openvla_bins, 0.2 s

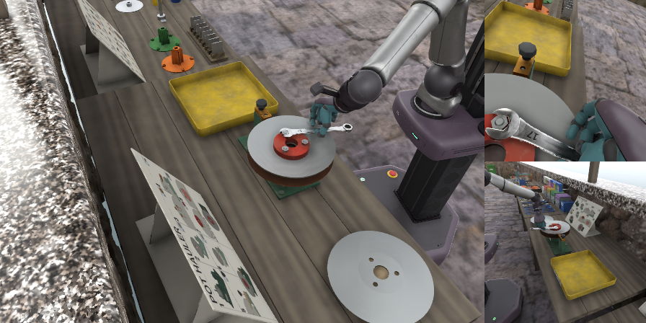R 206 -87 1122, -24 77 59, -14 -63 77, 15, tips 17 26 107, 17 68 108, 6 44 74, -10 39 65, -22 39 58. Base. Camera 1674, 1 -68 -73

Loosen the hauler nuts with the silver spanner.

128 125 124 128 127 127 39 128 128 128 128 128 128 128 128 128 128 129 128 128 128 129 128 128 128
